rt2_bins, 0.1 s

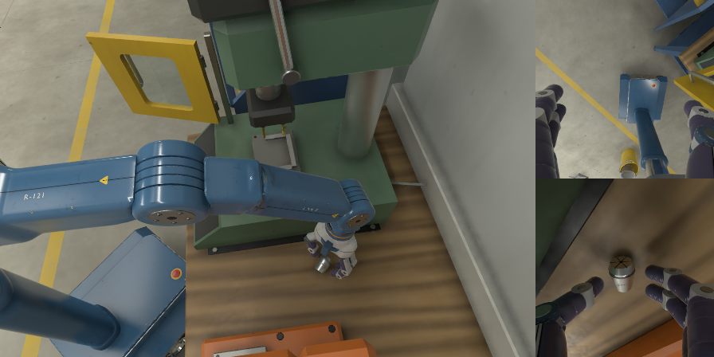R 469 -634 42, -18 2 -98, -2 -100 -2, 45, tips 0 -32 146, 12 30 147, -12 31 147. L 546 225 460, 0 0 -100, 0 -100 0, 126, tips 0 75 145, 12 -74 147, -12 -74 147. Camera 237 -724 817, 36 38 -85, 61 -78 -8

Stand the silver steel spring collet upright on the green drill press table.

0 128 128 124 128 128 128 164 128 128 128 128 128 128 128 128 128 128 128 128 128 128 128 0 128 128 128 128 128 128 128 128 128
